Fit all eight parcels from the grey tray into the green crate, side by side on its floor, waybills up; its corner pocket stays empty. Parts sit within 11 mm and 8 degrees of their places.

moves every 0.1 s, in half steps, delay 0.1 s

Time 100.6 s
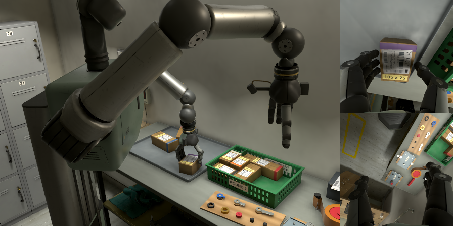C522 R570597451499600499518501598126t500425645i523574647m500574647r477574647e505517410 L511701598500600500585500447079t500550645i523454647m500454647r477455647e461577618

Lt500496500i500505500m500505500r500505500
Lt500496500i500505500m500505500r500505500
Lt500496500i500505500m500505500r500500499
Lt500501500i500500499m500505500r500499500
Lt500497500i500501500m500501500r500502500
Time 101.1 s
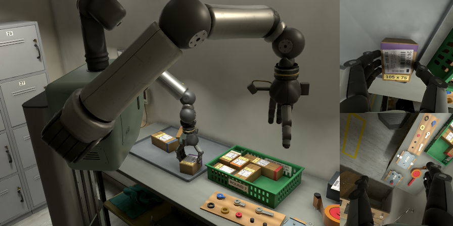C522 R570597451499600499518501598126t500425645i523574647m500574647r477574647e505517410 L511701598500600500585500447071t500548645i523459647m500459647r477459646e461577618

Lt500491500i500504500m500503500r500505500
L498496499t500485499i500507499m500505499r500508499
L498482499i500507499m500506499
L498462499t500486498i500508499m500508499r500508499
L499432497
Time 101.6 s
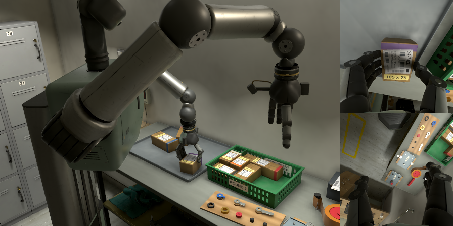C522 R570597451499600499519501598126t500425645i523574647m500574647r477574647e505517410 L511698598500600500585500447068t500546645i523460646m500460647r477460646e460577618

L507404492t500486499
L536400477500504500500
L566416462500508500500e548508502
L594440448500508500500
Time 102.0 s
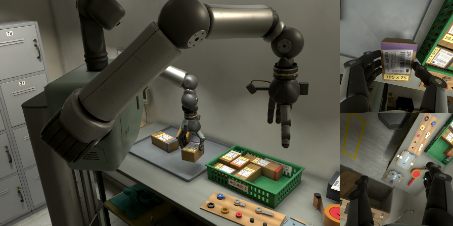C522 R569597451499600499519501598126t500425645i523574647m500574647r477574647e505517410 L517680595501600500584499446067t500545645i523460646m500460647r477460646e454574618

L605462443501508503500
L608476440501510503500
L609484438500510500500
L605492437499510497500
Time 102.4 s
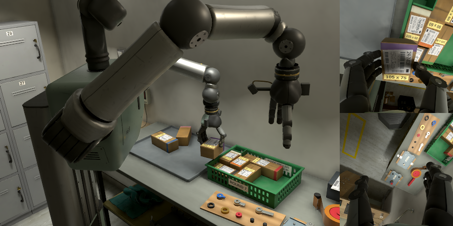C522 R570597451499600499518501598126t500425645i523574647m500574647r477574647e505517410 L540672583499600500580501440067t500545645i523460646m500460647r477460646e477576617

L607498438501510498500
L606504440500510500500e621498445
L609512439500510500500e619498434
L607520442501510498500e608504428
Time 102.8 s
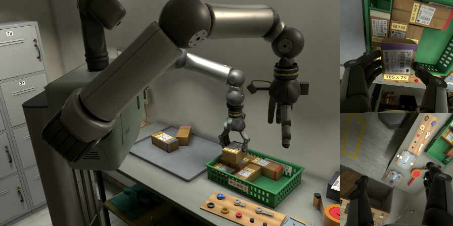C522 R570597451499600499518501598126t500425645i523574647m500574647r477574647e505516409 L564673571499600500575501434067t500545645i523460646m500460647r477460646e503576607

L600528444501510498500e597510422
L587534450499508497500e584518424
L565540461
L535534478501502498500
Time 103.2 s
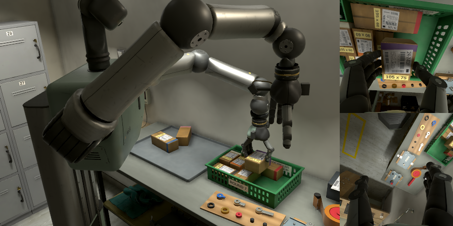C522 R570597450499600499518501598126t500425645i523574647m500574647r477574647e505517409 L585681559499600499571500430067t500545645i523460646m500460647r477460646e524578591

L514524490
L501512498
hold
hold
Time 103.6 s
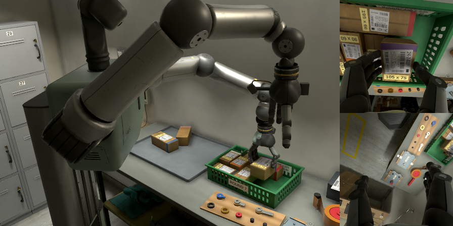C522 R570597451499600499518501598126t500425645i523574647m500574647r477574647e505517409 L589686557500600500571500429067t500545645i523460646m500460647r477460646e529581585

hold
L499502497503502499500
L499512497503504497500
L497530497
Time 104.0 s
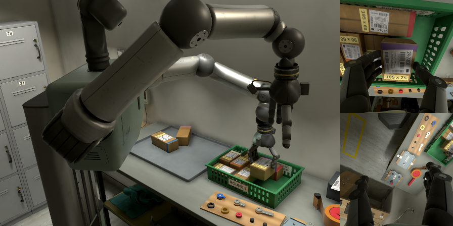C522 R570597451499600499519501598126t500425645i523574647m500574647r477574647e505517409 L589687557500600501570500428067t500545645i523460646m500460647r477460646e529581585

L496542499
L499542502
L501534504
L501520504
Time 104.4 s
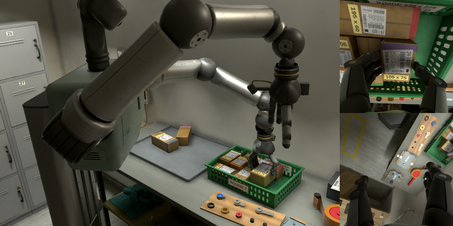C522 R570597451499600499518501598126t500425645i523574647m500574647r477574647e505517409 L589696558501600501569500428067t500545645i523460646m500460647r477460646e530585583

L502506505
L501498504
hold
hold
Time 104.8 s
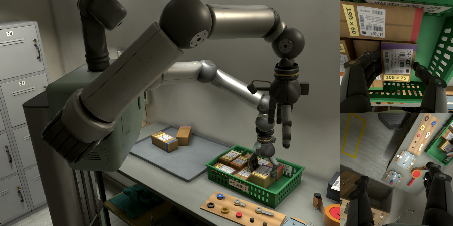C522 R570597451499600499518501598126t500425645i523574647m500574647r477574647e505517409 L590698559501600501569500428067t500545645i523460646m500460647r477460646e530587582

hold
L498500499t500493500i500504500m500504500r500504500
L499500497t500499500i500500501m500500501r500500501
Lt500501500i500499500m500499500r500499500
L498496499m500499500
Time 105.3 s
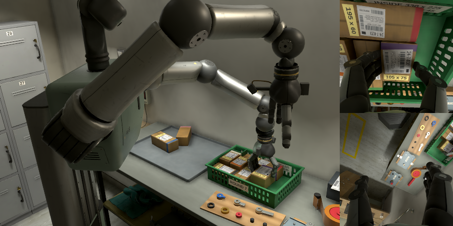C522 R570597451499600499519501598126t500425645i523574647m500574647r477574647e505517410 L590698559501600501569500428069t500546645i523459647m500459647r477459647e531587582

L492480504t500501500i500499500m500499500r500499500
L485462514i500499500m500498500r500499500
L460444535t500504500i500495500m500495500r500494500
L433438559500502500500t500508500i500491500m500490500r500490500
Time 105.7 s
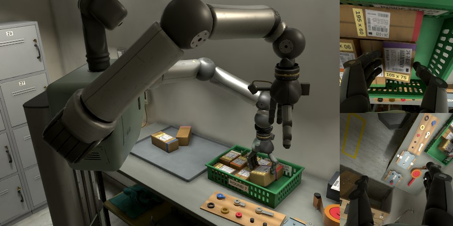C522 R570597451499600499518501598126t500425645i523574647m500574647r477574647e505517410 L588693561501600501569500428073t500548645i523458647m500458647r477458647e529585584

L410448581t500512500i500488500m500488500r500488500
L404460585500504500500t500513500i500487500m500488500r500488500
L404470585i500488500m500488500r500488500
L404478585t500509500i500488500m500488500r500488500
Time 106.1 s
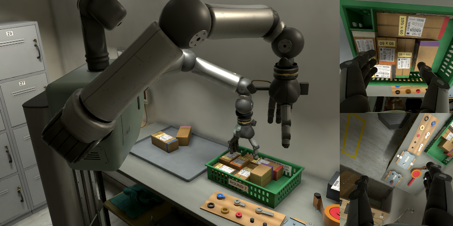C522 R569597451499600499518501598126t500425645i523574647m500574647r477574647e505517409 L570683578502600501568500427098t500561645i523444647m500445647r477445647e511579602

L406484588499502502500t500510500i500489500m500488500r500489500
L406486588t500511500i500489499m500489499r500488500
L404490587500504500500t500507500i500491499m500491499r500493500
L401492588r500494500
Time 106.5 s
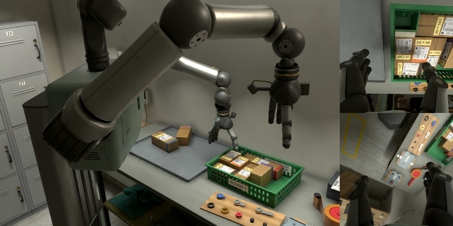C522 R570597451499600499519501598126t500425645i523574647m500574647r477574647e505517409 L550680597501600501567500426124t500572645i523430647m500430647r477430647e488577614

L401494590t500502500i500497500m500497500e399496515
L403496589500502500500t500502500e405500511
L404500587e413498506
L403504589502502501500e420496499
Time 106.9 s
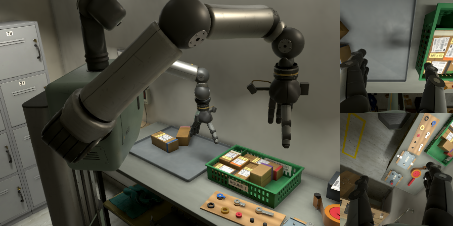C522 R570597451499600499518501598126t500425645i523574647m500574647r477574647e505517409 L528679617501600500565499424126t500575645i523426646m500426646r477426647e464576618

L406504588502504501500e428494494
L403506589e437490493
L403508589500502500500e448488492
L406512588500502500500e460490494
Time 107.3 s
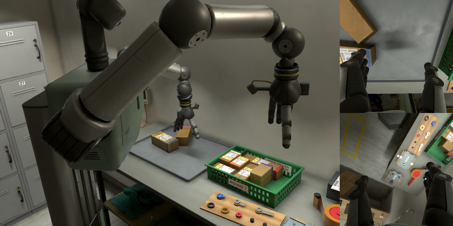C522 R570597451499600499519501598126t500425645i523574647m500574647r477574647e505517409 L508681636501600501564500423126t500576645i523426647m500426647r477426647e447574617

L404518587500502500500e480476495
L409522583e506460500
L413528578502502501500e528462504
L426534567502504501500e542478506
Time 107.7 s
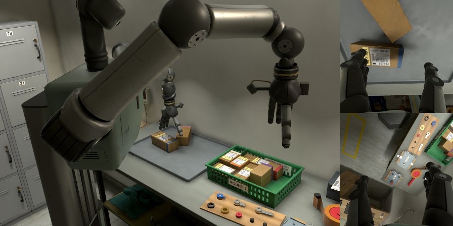C522 R570597451499600499518501598126t500425645i523574647m500574647r477574647e505517409 L487686655501600500563500422126t500576645i523426647m500426647r477426647e442568616

L451532544e536498506
L474524520e532500505
L490512505e522502504
L496502499
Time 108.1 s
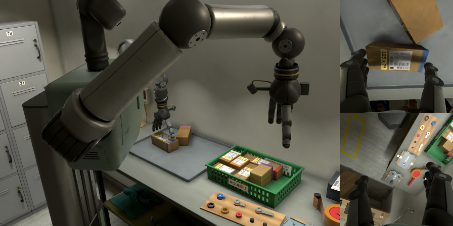C522 R570597451499600499519501598126t500425645i523574647m500574647r477574647e505517410 L478692664500600500561500421126t500576645i523426647m500426647r477426647e449566617

hold
hold
hold
Lt500504498i500495498m500496498r500496498
Lt500514492i500486493m500486493r500486493
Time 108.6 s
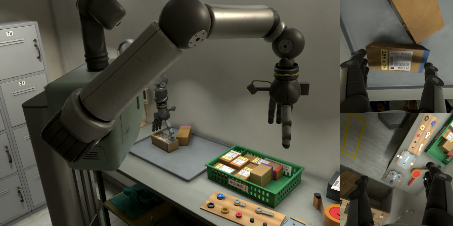C522 R570597451499600499518501598126t500425645i523574647m500574647r477574647e505517409 L478692664500600501562500421126t500576645i523426647m500426647r477426647e449565617

Lt500522484i500477486m500477486r500479487
Lt500524481i500479486m500478485r500479486
Li500483488m500483488r500483487
Lt500510491m500491493
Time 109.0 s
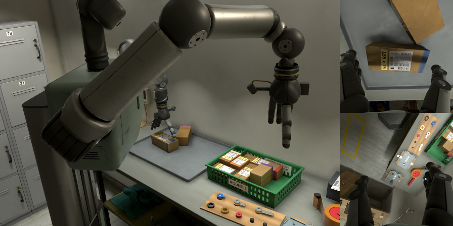C522 R570597451499600499518501598126t500425645i523574647m500574647r477574647e505517410 L479693664500600501562500421126t500592634i523407636m500407636r477408637e449565617

hold
Lt500502498i500499499
L496500499
L496514494
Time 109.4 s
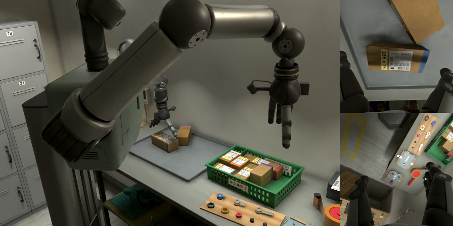C522 R570597451499600499519501598126t500425645i523574647m500574647r477574647e505517409 L479693664500600501562500421126t500602626i523397629m500398629r477399629e449565617

L495528490498498499500e530510504
L495538490e539514505
L496540494e543518504
L499524497e527516503
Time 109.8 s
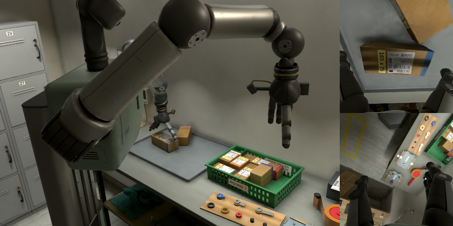C522 R570597451499600499519501598126t500425645i523574647m500574647r477574647e505517409 L478698663500600500562500422126t500602625i523397629m500398629r477399629e454567618

hold
hold
hold
L496502499t500498502i500502501m500502501r500502501
